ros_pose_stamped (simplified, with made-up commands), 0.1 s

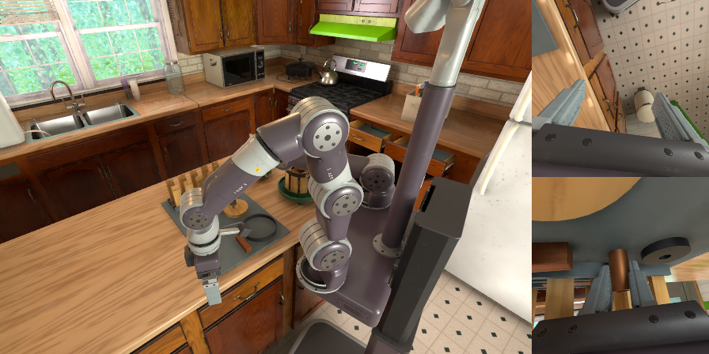R 742 9 958, 68 19 -71, -28 96 -1, 26. L 241 401 1204, 1 0 -100, -76 65 -1, 94. Base. Camera -120 641 1777, 51 -65 -57, -80 -60 -3
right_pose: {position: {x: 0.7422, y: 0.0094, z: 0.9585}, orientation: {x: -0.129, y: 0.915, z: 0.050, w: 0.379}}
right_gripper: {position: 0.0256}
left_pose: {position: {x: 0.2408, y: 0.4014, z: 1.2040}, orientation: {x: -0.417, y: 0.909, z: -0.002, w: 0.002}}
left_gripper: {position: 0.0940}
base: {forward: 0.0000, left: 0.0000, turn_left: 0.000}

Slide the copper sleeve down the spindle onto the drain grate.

right_pose: {position: {x: 0.7375, y: 0.0075, z: 0.9692}, orientation: {x: -0.130, y: 0.915, z: 0.050, w: 0.379}}
right_gripper: {position: 0.0000}
left_pose: {position: {x: 0.2407, y: 0.4012, z: 1.2042}, orientation: {x: -0.417, y: 0.909, z: -0.002, w: 0.003}}
base: {forward: -0.0001, left: 0.0002, turn_left: 0.000}
